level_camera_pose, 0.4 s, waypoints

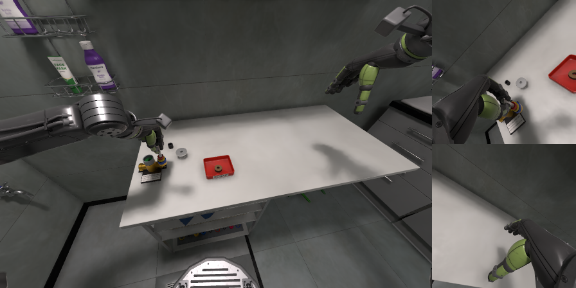R 354 186 377, 0 100 0, -2 0 100, 96, tips 15 -12 123, 21 106 124, 4 106 125, -13 107 122, -28 104 102. L -197 345 340, 0 100 0, 1 0 -100, 1, tips 15 -38 124, 24 -55 126, 6 -53 125, -10 -41 57, -22 -41 52. Camera 493, 0 69 72, 100 0 0
R589547344500600500498500600096t500500500i500500500m500500500r500500500l500500500 L451586335500600500501500400001t500500500i500500500m500500500r500500500l500500500

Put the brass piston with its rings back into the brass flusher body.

L434583343500600500501500400000t501489497i499506498m500505498r499499499l500499499
